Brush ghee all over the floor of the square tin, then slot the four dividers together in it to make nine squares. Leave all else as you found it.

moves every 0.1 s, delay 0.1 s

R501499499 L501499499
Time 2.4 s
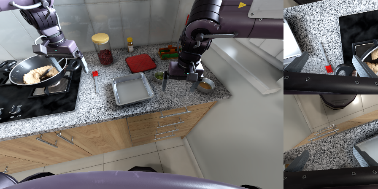C552 R539596330500600500400500505110e595512282 L424586348500600500400500505110e398512278

R501497499 L501496499
R501490499e498491502 L500490498e502491503
R500483498e499483502 L500483498e502483503
R500481498e499481502 L501480498e502480503
R501485498e499486502 L501484498e503485503
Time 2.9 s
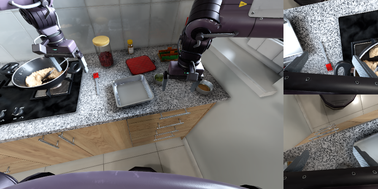C552 R539596329500600500400500505110e595512282 L424586348500600500400500505110e398511278

R501492499e498492502 L501492499e503492503
hold
hold
hold
hold
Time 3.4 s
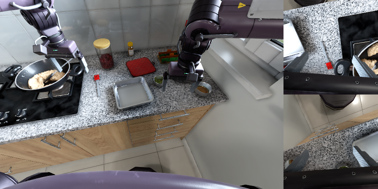C552 R539597330500600500400500505110e595512282 L424587348500600500400500505110e398511278

hold
B500503500
B499509500
B498517499
B497525498
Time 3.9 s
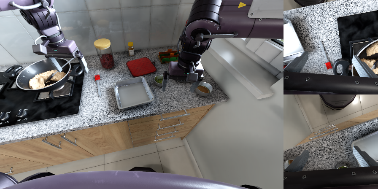C552 R538597330500600500400500505110e594512282 L424586348500600500400500505110e397511278

B497533498
B496539498
B496545498
B495549498
B495553497
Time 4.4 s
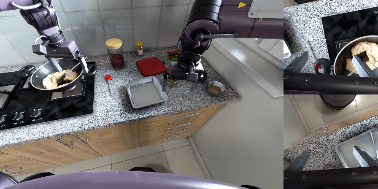C552 R539597330500600500400500505110e597512282 L424586348500600500400500505110e400511278

B495557497
B494559497
B494560497
B494561497
B495560497
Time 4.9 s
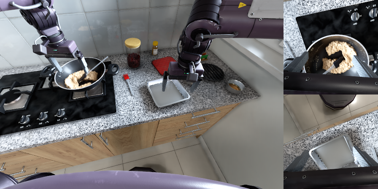C552 R539596330500600500400500505110e598512282 L424586348500600500400500505110e401511278

B495558497
B495556497
B494553497
B495548497
B496542498
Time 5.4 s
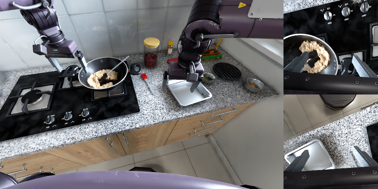C552 R539597329500600500400500505110e598512282 L424587348500600500400500505110e401511278

B496536499
B497530499
B498523498
B499515499
B499507500
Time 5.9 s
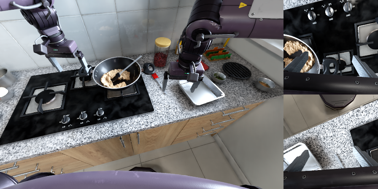C552 R539596330500600500400500505110e596512282 L425587348500600500400500505110e399511279

hold
hold
hold
hold
hold
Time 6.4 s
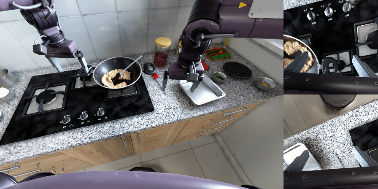C552 R539597330500600500400500505110e594512282 L424586348500600500400500505110e397511279

hold
hold
hold
R501500500500500500460
R501503506501498500460
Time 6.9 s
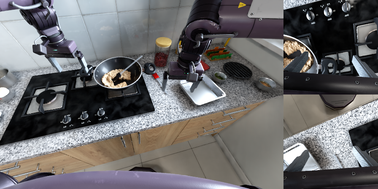C552 R539596330500600500400500505110e595512282 L424586348500600500400500505110e398511278

R501507514501495500460
R501513526502491500500
R501518535503488500500
R501521543504486501460e479510518
R501522547504485501460e476511519
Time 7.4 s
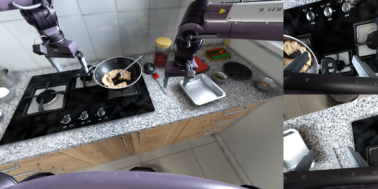C552 R539603343500600503401500489074e590515287 L424586348500600500400500505110e398511278

R501521544504485501461
R501518538504487501500
R501513528503490501500
R501508518502493500500e489516511
R501504508502497500500
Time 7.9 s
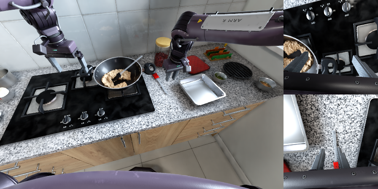C552 R539613364497600507406500466028e579521295 L424586348500600500400500505110e398511278

R501501501
R501499499
hold
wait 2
R501499498
R502499497
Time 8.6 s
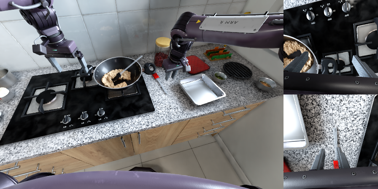C552 R539614366497600509406500465028e579524297 L424586348500600500400500505110e398511278

hold
hold
hold
R500507493
R500516486
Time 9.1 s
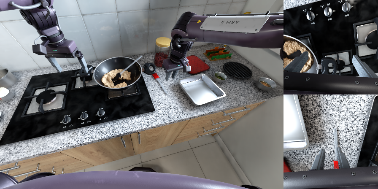C552 R539614365497600509406500465028e580524296 L424586348500600500400500505110e398511278

R501522482
R501526482
R498530488
R496531497
R494528502e488515509
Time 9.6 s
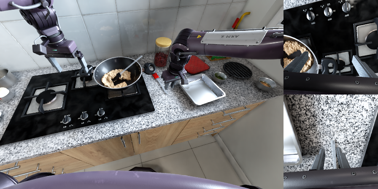C552 R538627358497600509406500465028e584529297 L424586348500600500400500505110e398511278

R495521502500499500500
R497511500
hold
hold
hold
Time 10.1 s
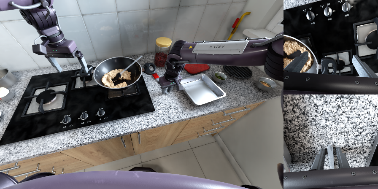C552 R536636360497600509407500464028e581534300 L424586348500600500400500505110e398511278

R500501499500500500472
hold
hold
hold
hold
hold
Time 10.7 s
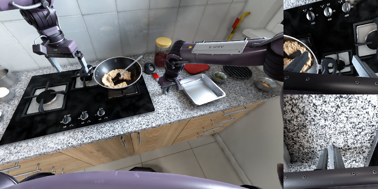C552 R536636360497600508407500464013e581534300 L424586348500600500400500505110e398511279

R503499499
R504491498
R506480497
R509467496
R514460495500498499500
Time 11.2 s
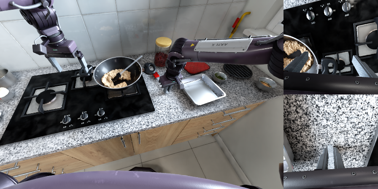C552 R537632359497600509407500464013e582532298 L424586348500600500400500505110e398511278

R532463497500492494500
R550472500500486489500
R561481504501483486500
R565487506502481484500
R566488506503481484500e515498491
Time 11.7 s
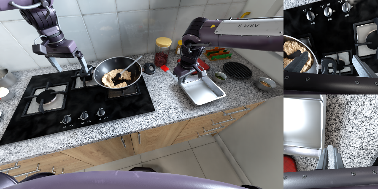C552 R558616359509599510416513447013e588521292 L424586348500600500400500505110e398511278

R565486506502481484500
R564484506500482484500
R561481506500483483500e510498492
R558480506499484483500
R556480505499485483500e510501493
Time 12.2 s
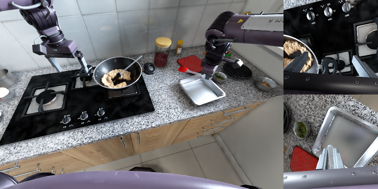C552 R593608364533592520447536423013e596519285 L424586348500600500400500505110e398511278

R555479505498485484500e515507492
R555479505498486484500e518512492
R556479504497487483500e515511493
R555479504496488483500e513511494
R552479504496489483500e512511494
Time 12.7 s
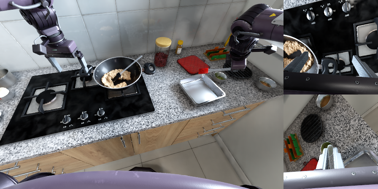C552 R627595367556578528486542410013e607523278 L424586348500600500400500505110e397511278

R549480504496489483500e512512494
R547481505496490484500e512515495
R547482504495492484500e511518496
R546484503495492484500e511518496
R544486503495492484500e510516495
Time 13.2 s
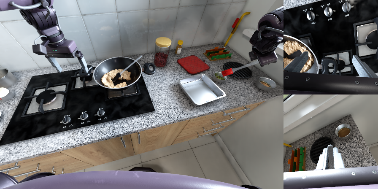C552 R652586370571563533513535407013e613529275 L424586348500600500400500505110e397511278

R542487503495493484500e507513496
R541488503495493484500e506511497
R540490502495493484500e507512495
R539492502495493484500e507513495
R538493502496493484500e507514494
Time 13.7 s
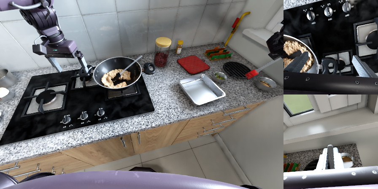C552 R676580373582543537533518407013e618536270 L424586348500600500400500505110e397511278

R535495502496493485500e505513495
R528496501497494487500e504512497
R520497500498495490500e502509498
R510498500499496494500e501506501
hold
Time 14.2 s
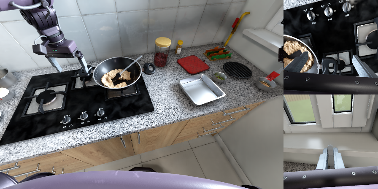C552 R695578374587524544545500411013e622542266 L424586348500600500400500505110e397512278

hold
R497498499500500500500
R498500498
R497506498
R496515497
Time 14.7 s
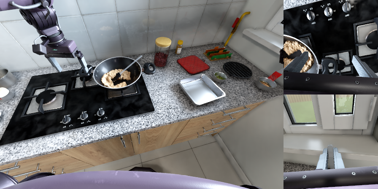C552 R695578374586523545546500411013e622542266 L424586348500600500400500505110e397511278

R497522497
R498525498
R498523499
R499518498
R500509495
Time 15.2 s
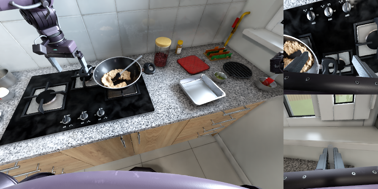C552 R694590374586523545546500411013e622546268 L424586348500600500400500505110e397511278

R501501493
R499499496
R497498502e498505507
R497489503e498501504
R498478501e499496499
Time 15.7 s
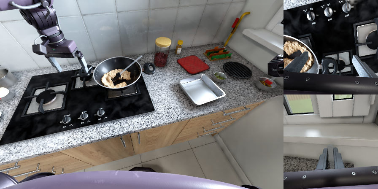C552 R694592373586523545546500411013e622548267 L424586348500600500400500505110e397511279

R495466499500499500500
R489462498500497500500
R473472499500491500500
R456488502500485500500
R443497504500481500500
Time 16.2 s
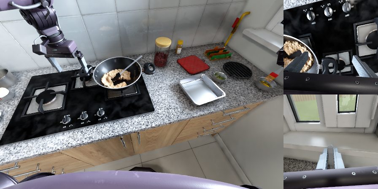C552 R688578374583524551552500415013e625544260 L424586348500600500400500505110e397511278

R435500506501478500500
R432500505501477500500
R431500504500476500500
R430500505500476500500
R430500504500476500500
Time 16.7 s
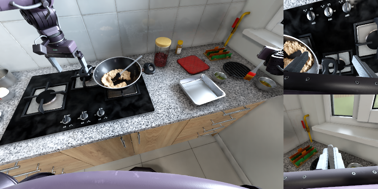C552 R654578377556523579582500442013e630547244 L424586348500600500400500505110e397511279

R430501504500476500500
R430500504501477500500
R429501503500477500500
R430501502500476500500
R431500501500476500500e497494512
